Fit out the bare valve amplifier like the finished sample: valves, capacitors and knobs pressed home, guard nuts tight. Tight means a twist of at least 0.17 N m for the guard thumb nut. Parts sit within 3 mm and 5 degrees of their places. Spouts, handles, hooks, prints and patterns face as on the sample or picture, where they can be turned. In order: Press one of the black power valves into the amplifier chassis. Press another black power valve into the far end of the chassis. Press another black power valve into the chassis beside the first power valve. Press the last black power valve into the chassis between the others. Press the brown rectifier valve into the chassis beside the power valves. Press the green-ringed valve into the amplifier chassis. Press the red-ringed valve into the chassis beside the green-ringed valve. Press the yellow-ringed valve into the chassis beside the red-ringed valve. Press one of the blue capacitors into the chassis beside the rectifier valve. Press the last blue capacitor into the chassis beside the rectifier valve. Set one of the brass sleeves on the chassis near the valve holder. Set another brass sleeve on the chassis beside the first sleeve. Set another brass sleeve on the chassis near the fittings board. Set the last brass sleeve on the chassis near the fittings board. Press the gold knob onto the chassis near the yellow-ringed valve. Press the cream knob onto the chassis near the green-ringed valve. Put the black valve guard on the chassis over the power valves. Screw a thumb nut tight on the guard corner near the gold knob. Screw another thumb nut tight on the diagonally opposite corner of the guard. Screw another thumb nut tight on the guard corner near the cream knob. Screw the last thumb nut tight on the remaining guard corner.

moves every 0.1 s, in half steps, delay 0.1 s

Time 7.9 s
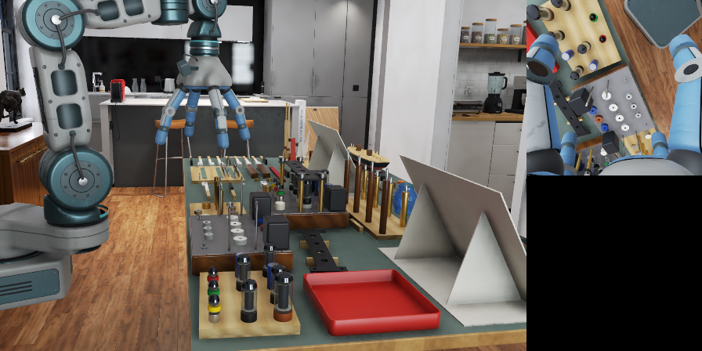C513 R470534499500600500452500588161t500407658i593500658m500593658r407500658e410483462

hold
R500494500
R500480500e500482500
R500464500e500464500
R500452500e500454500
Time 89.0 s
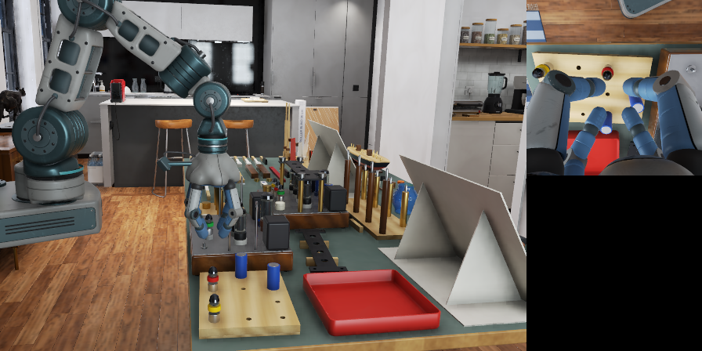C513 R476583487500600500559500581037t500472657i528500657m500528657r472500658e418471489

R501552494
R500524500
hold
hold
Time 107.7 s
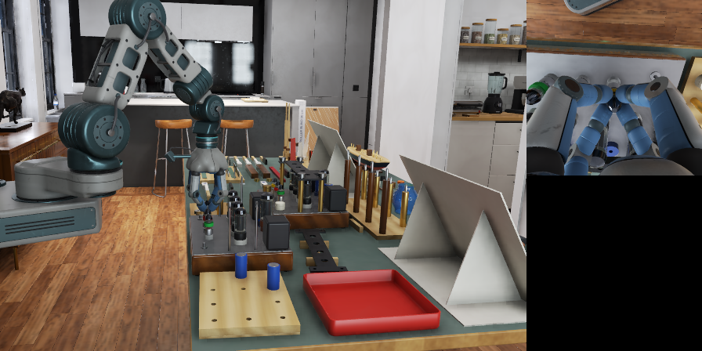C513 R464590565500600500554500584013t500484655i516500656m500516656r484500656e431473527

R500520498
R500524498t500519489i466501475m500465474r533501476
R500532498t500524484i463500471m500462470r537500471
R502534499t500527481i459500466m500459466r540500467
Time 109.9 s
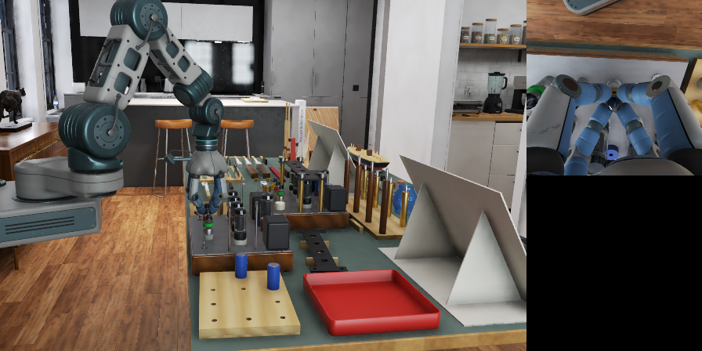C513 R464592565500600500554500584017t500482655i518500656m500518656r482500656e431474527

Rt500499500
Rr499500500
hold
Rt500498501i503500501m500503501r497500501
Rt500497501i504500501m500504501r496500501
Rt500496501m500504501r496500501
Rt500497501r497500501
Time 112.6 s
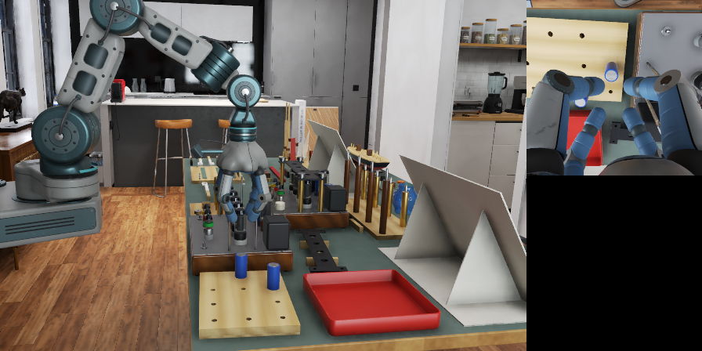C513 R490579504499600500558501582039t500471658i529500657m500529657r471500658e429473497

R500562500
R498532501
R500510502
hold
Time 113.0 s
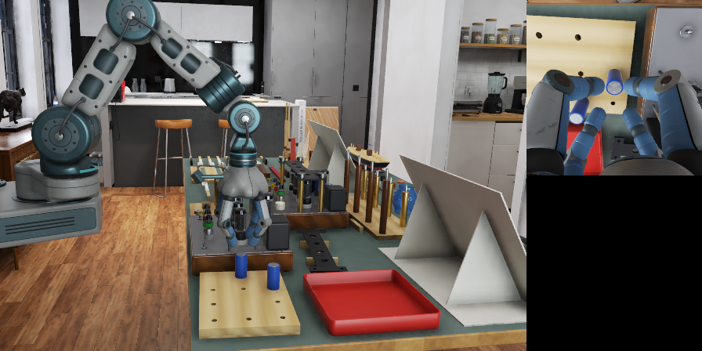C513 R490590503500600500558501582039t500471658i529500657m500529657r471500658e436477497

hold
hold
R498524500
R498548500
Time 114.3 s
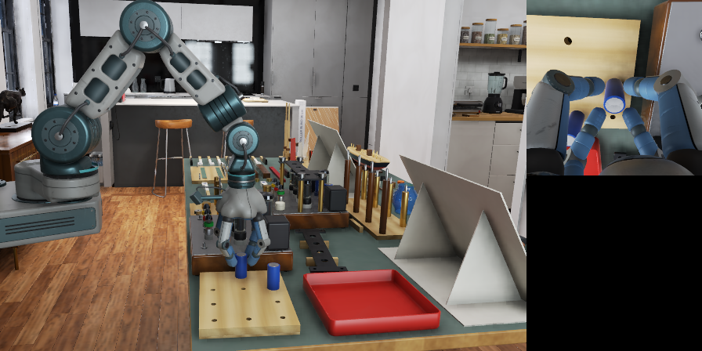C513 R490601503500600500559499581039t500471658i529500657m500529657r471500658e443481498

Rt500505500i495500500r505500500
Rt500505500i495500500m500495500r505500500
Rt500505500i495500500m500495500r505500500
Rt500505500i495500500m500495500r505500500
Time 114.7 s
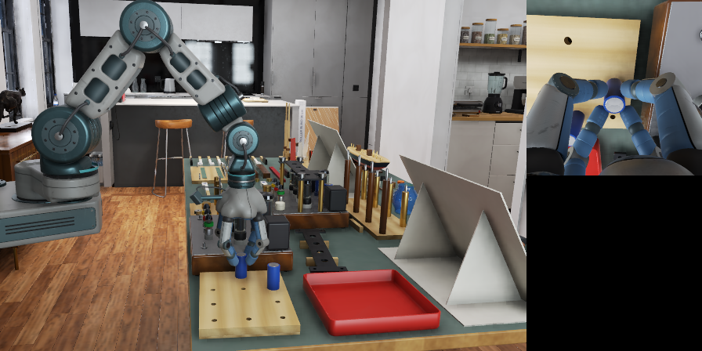C513 R490601503501600500559499581028t500477658i523500658m500524657r477500658e443481498

Rt500501499i499500499m500499499r501500499
Rt500513493i480500490m500481490r520500490
Rt500525484i463500475m500464475r537500475
Rt500532478i454500462m500454463r546500462
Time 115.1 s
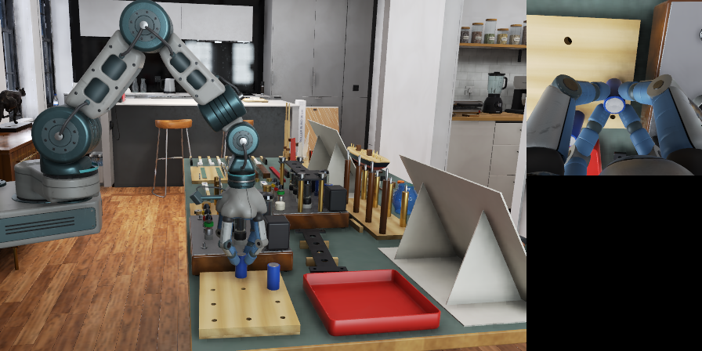C513 R490601503501600500559499581021t500481657i520500657m500521657r480500657e443481498

hold
hold
R500476502
R500450502
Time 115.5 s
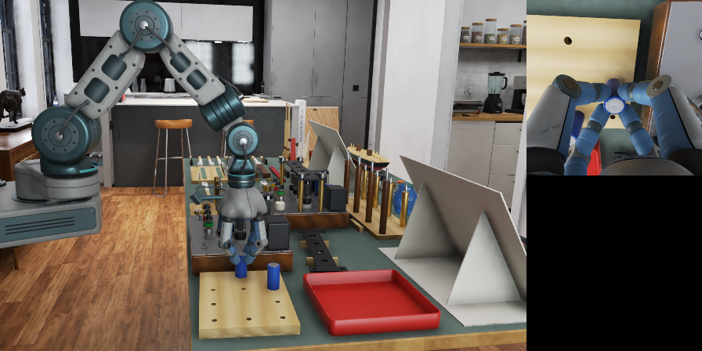C513 R490600503500600500559499581020t500481656i519500657m500520656r481500657e443481498

R500422500e453474491
R500404500
R500394500
R502394507
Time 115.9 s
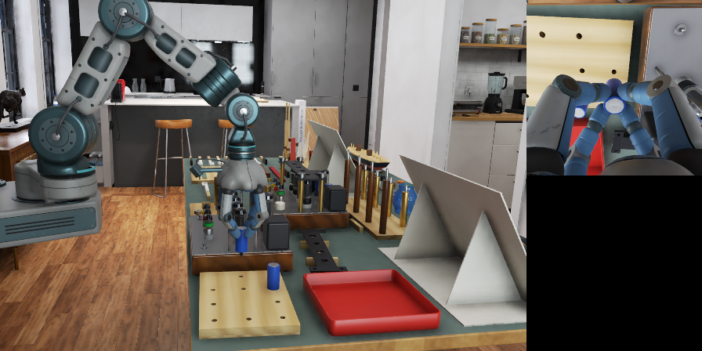C513 R490583503501600500559499581020t500481656i519500657m500520656r481500657e433475496

R507396520500498502500
R514402534
R525422559500498502500
R532444580500498502500
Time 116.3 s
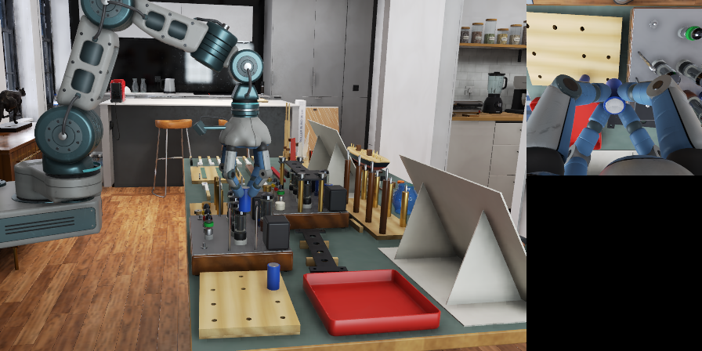C513 R492562508501600500558499582020t500482656i519500657m500520656r481500657e425471497

R537470595500496502500
R538490600500496500500
R538510600
R537528595500498500500
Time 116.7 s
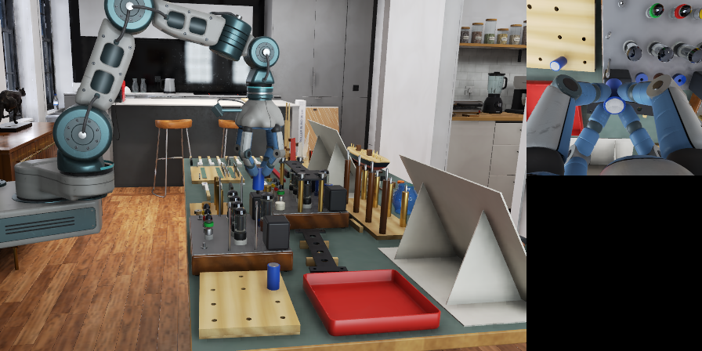C513 R500556528500600500556500583020t500482656i519500657m500520656r481500657e432471506

R534552582500496500500t500530480
R527574566e550532539
R516590543
R507594522
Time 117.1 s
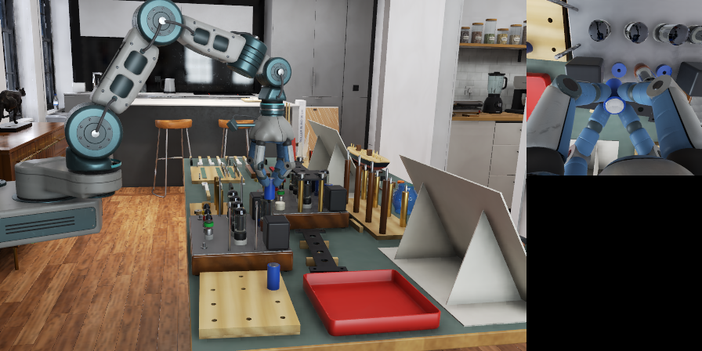C513 R506569544500600500554501584020t500481656i519500657m500520656r481500657e443477517

R502580509
R501558502
R499530498
R499510498
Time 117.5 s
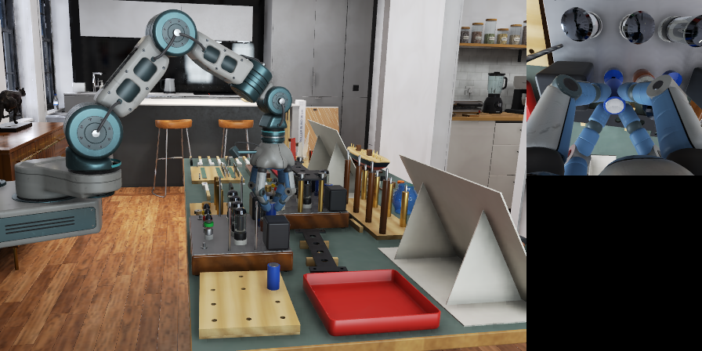C513 R507584546500600500554500584020t500481656i519500657m500520656r481500657e450482521

hold
hold
R500506500
R502512500
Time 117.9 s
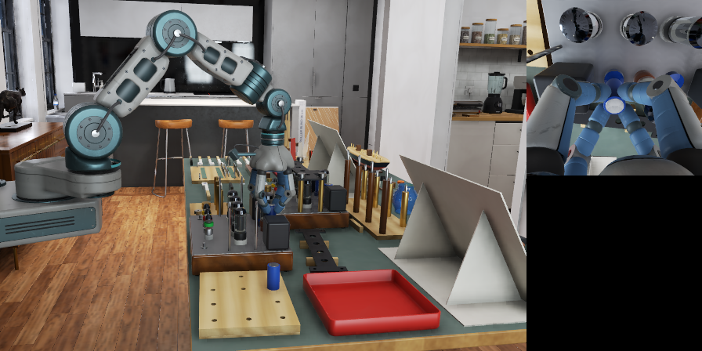C513 R507584546500600500554500584020t500481656i519500657m500520656r481500657e450482521

R502514500
R500512500
R498512500
R498514500
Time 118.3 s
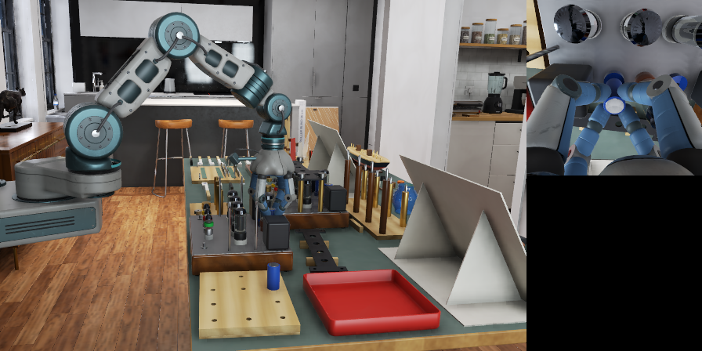C513 R507587546500600500554500584020t500481656i519500657m500520656r481500657e451483521

R500522498
R500526498
R499530498
R499532498t500529481m500455463
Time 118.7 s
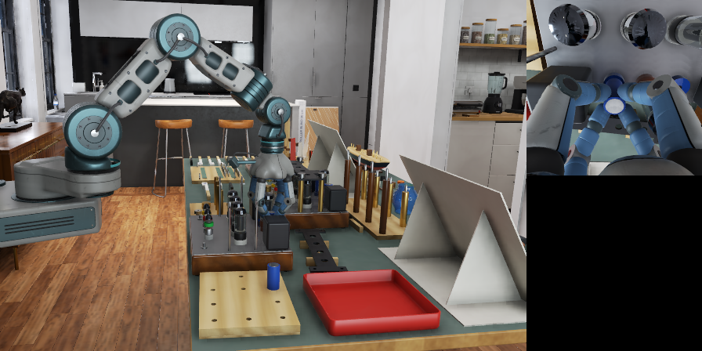C513 R507590546500600500554500584019t500482656i519500656m500520656r481500657e452484522

R500530498t500530479m500456464
R500528500
R500520500
R500510500
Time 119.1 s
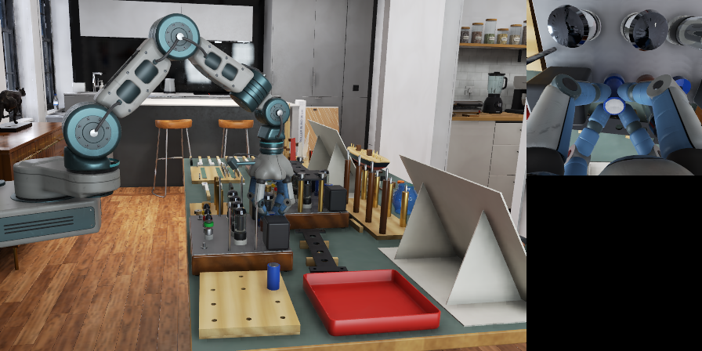C513 R507590546501600501554499584019t500481656i519500656m500520656r481500656e452484522

R500506500
R500502500
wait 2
Rt500516491i475500485m500475485r526500485
Rt500499500i501500500m500500501r501500500
Rt500498500i502500500m500502500r498500500
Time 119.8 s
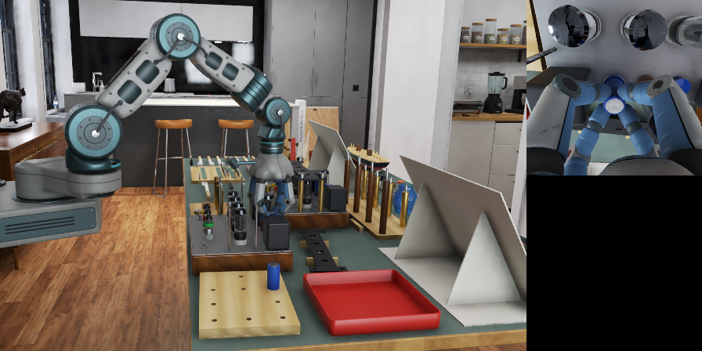C513 R507589546500600500554499584022t500480656i520500657m500521657r480500657e452484522

Rt500496500i504500500m500504500r496500500
hold
Rt500498500
R500502498
Rt500498501
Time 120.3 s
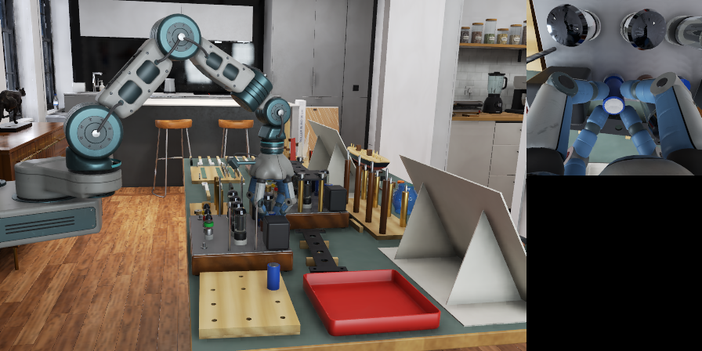C513 R507590546500600500554500584027t500478655i524500657m500524657r476500657e452484522

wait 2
R501472496t500493501i504500500m500503500r496500500
R499440494t500491502m500504500
R500414482t500494501r496500500
R501408461t500499501i502500501m500502501
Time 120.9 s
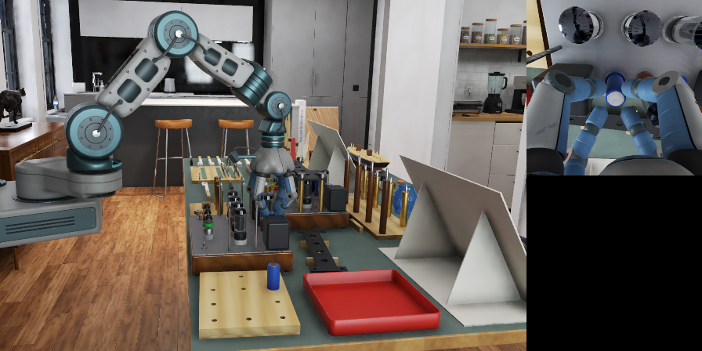C513 R507584546500600500555500584036t500472657i527500657m500526657r474500657e450482521

R502422433
R502446408500502500500
R503474394e481496444
R502496389500502502500e487504443
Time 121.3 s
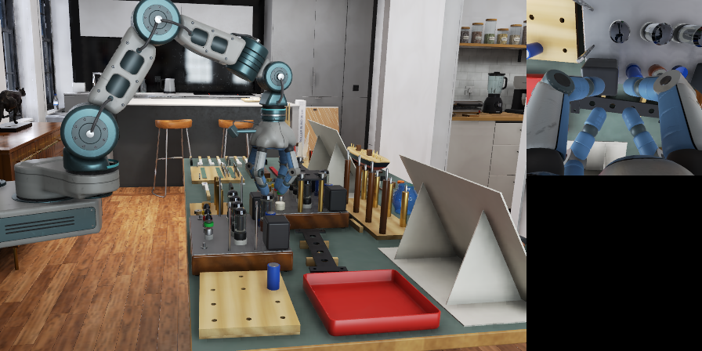C513 R507568533501600500555499584039t500471658i529500658m500529657r472500657e442476512

R502506387500502502500
R502512389500504500500
R503526394
R501544400498502500500
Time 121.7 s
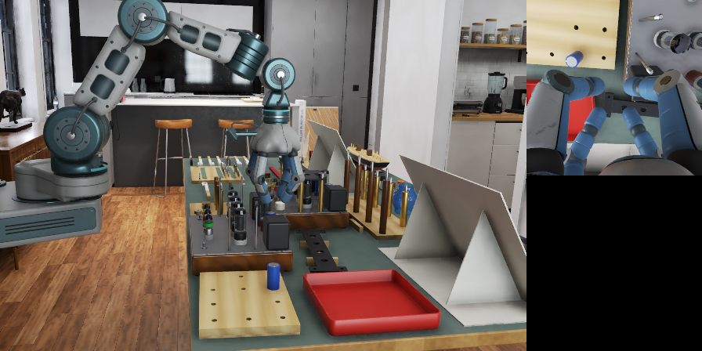C513 R508568509500600501557500582039t500471658i529500658m500529658r472500657e440477501

R501568418498502500500
R500584440
R500580465500502500500
R502566484
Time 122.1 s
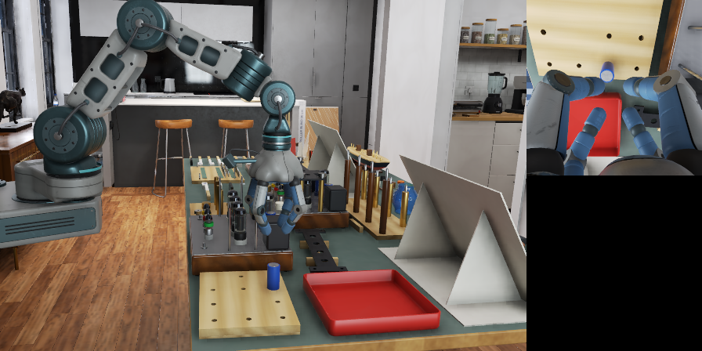C513 R508581491500600500557500582039t500471658i529500658m500529658r472500657e444481493

R501538496
hold
hold
hold
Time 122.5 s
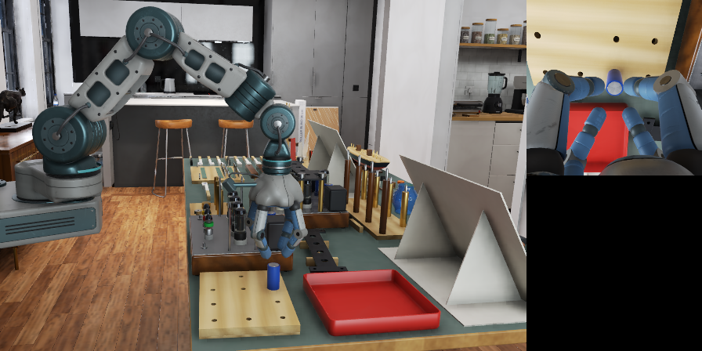C513 R508590489500600500558500581039t500471658i529500658m500529658r472500657e448485492

R500524502
R500548502498500500500
R501552502
R501542502
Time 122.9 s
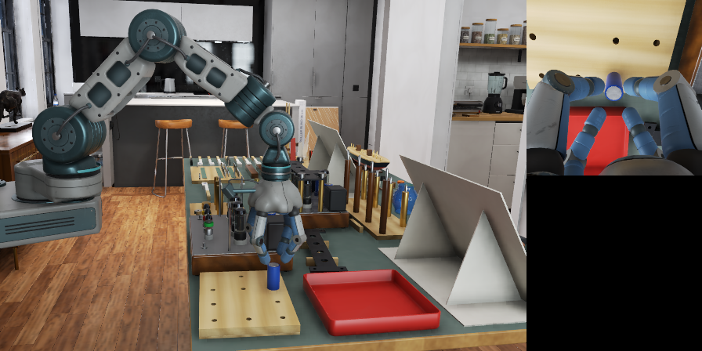C513 R508595489500600500558500581039t500471658i529500658m500529658r472500657e450486492

R498524500
hold
hold
hold
